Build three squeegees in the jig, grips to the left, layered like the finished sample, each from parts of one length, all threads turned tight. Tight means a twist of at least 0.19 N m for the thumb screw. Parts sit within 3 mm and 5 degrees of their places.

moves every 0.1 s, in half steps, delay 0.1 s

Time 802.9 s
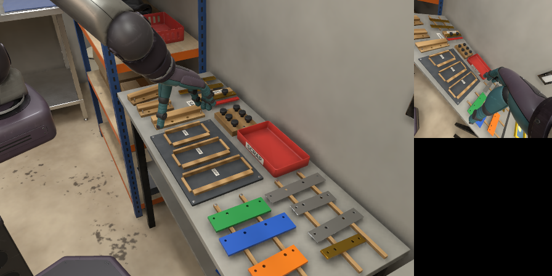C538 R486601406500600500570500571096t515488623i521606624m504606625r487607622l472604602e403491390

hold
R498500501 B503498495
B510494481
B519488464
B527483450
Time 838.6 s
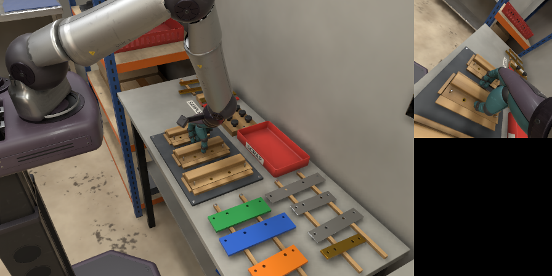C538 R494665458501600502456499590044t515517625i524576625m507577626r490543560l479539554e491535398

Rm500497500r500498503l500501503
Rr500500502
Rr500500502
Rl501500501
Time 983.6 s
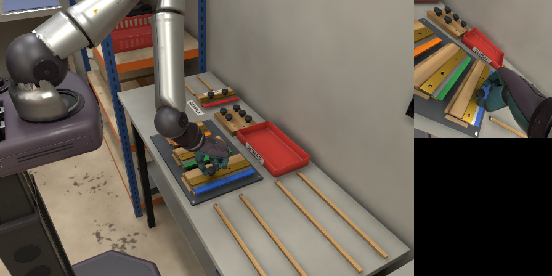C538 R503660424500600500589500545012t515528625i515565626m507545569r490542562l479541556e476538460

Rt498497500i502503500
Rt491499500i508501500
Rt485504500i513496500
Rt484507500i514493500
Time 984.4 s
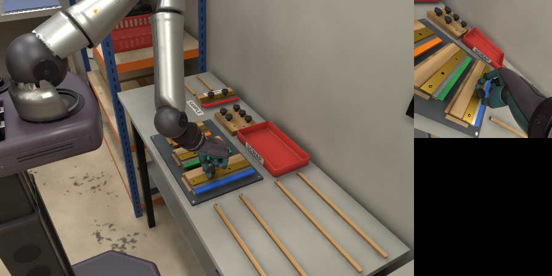C538 R503660424500600500589500545002t500534624i530558625m507545569r490542562l479541556e476538460

Rt511508499i495492497
Rt511507499i495492497
Rt512507498i495492496
Rt512508498i493492496
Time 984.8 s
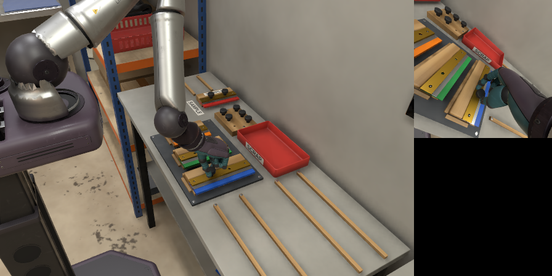C538 R503660424500600500589500545003t503533625i527558626m507545569r490542562l479541556e476538460

Rt513509497i493492496
Rt512510497i493491496
Rt512512496i495489496
Rt510513496
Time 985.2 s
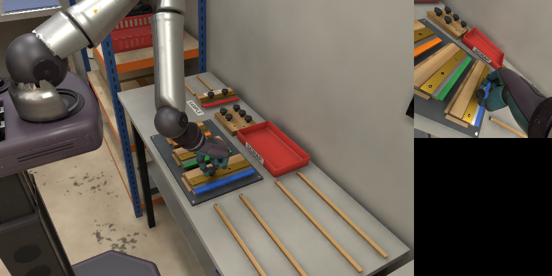C538 R503660424500600500589500545010t510529625i519563626m507545569r490542562l479541556e476538460

hold
Rt503499499i498502500
Rt502496500i498505500
Rt500496500i499505500
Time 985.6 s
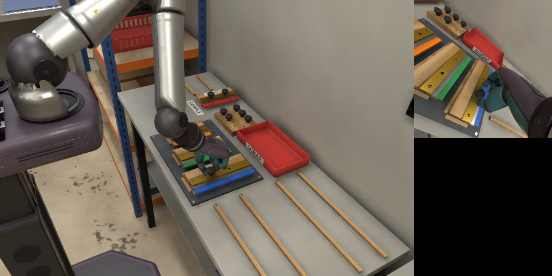C538 R503660424500600500589500545012t515528624i515565626m507545569r490542562l479541556e477538460

Rt494498500i505503500
R499500498t487502500i512498500
Rt484506500i515494500
Rt488508500i511492500
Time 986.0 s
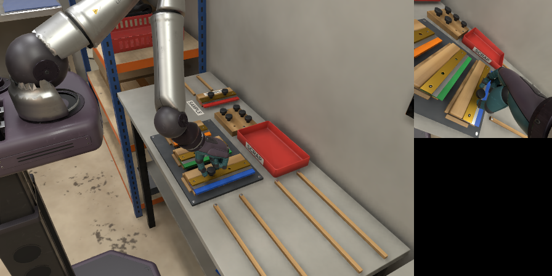C538 R503660424500600500589500545015t507526625i523567626m507545569r490542562l479541556e476538460

Rt497509500i503491499
Rt506512499i496489498
Rt510513498i493487496
Rt511508499i495491497
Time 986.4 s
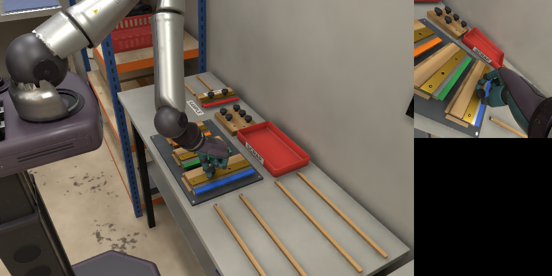C538 R503660424500600500589500545001t501535625i529558625m507545569r490542562l479541556e476538460

Rt511507499i495492497
Rt512507499i495492497
Rt512508498i494492496
Rt512509497i493492496
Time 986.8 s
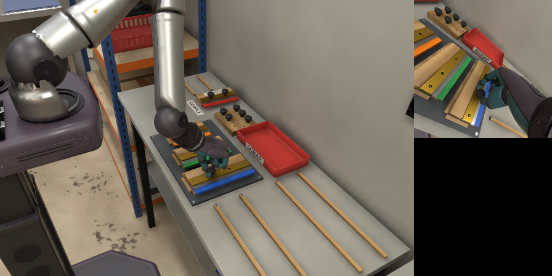C538 R503660424500600500589500545004t504533625i526559626m507545569r490542562l479541556e476538460

Rt513510497i493491496
Rt512511496i494490496
Rt511513496i496489496
Rt509514496
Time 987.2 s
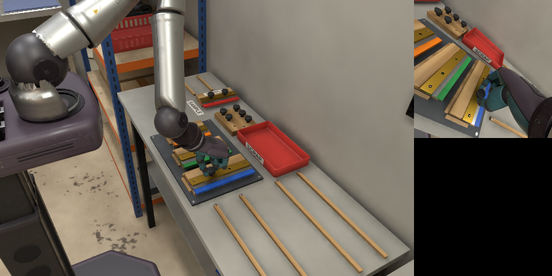C538 R503660424500600500589500545010t511529625i518563625m507545569r490542562l479541556e476538460

Rt504500500i498501500
Rt503497499i499504500
Rt502496499i499505500
Rt497497500i503503500
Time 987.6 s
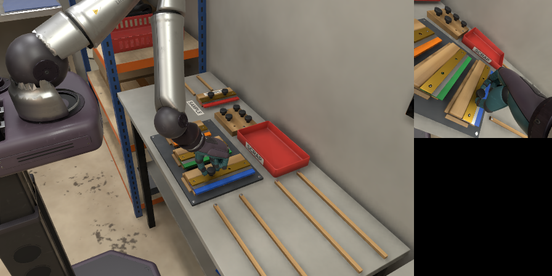C538 R503660424500600500589500545014t516527624i515566625m507545569r490542562l479541556e477538460

Rt489500500i509500500
Rt484504500i514495500
Rt485508500i513493500
Rt493509500i507492499
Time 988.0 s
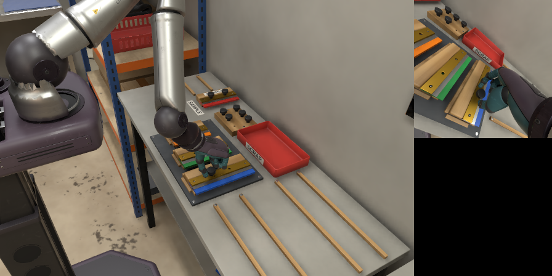C538 R503660424500600500589500545013t504527624i526566626m507545569r490542562l479541556e476538460

Rt503511499i499490498
Rt510513499i494487497
Rt512508500i494490498
hold
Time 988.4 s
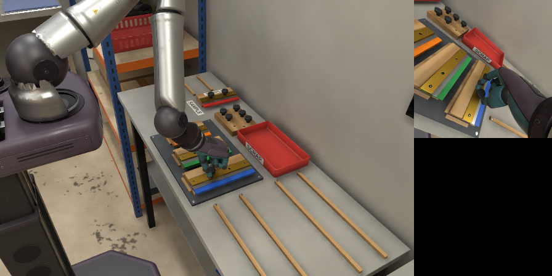C538 R503660424500600500589500545001t501535624i529557625m507545569r490542562l479541556e476538460

Rt511507499i495492497
Rt511508498i494492496
Rt512508497i493492496
Rt513509497i493492496
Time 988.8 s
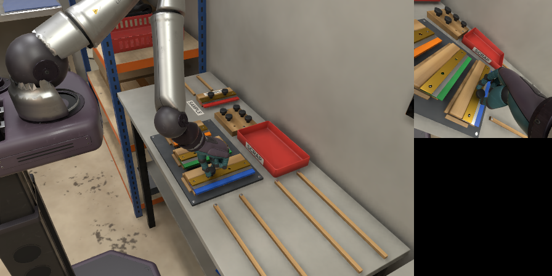C538 R503660424500600500589500545005t504532625i526559626m507545569r490542562l479541556e476538460

Rt513511496i494491496
Rt512512496i495489496
Rt510513496
Rt505500500i497501500
